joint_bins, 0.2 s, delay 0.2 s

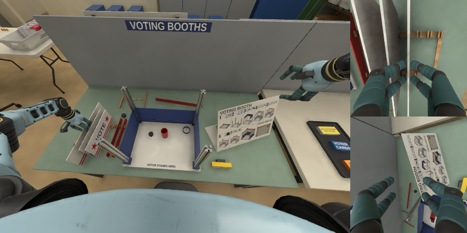R joints 113 89 -97 119 -102 79 32, 488 -396 479, 52 -7 -85, -85 0 -52, 56, tips 19 -37 131, 19 36 131, -19 36 131, -19 -36 131. L joints 68 64 -109 47 110 -56 -111, 434 590 133, 0 1 -100, 0 100 1, 7, tips 19 11 131, 19 -12 131, -19 -12 131, -19 12 131. Torso joints 812. Base. Camera 124 5 779, 55 4 -83, 7 -100 0

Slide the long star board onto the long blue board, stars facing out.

128 128 128 128 128 128 128 130 128 128 128 128 128 128 128 128 128 128 128 128 129 129 128 129 127 128 128 0 128 117 122 128 145 117 128 144 117 128 112 118 128 128 128 128
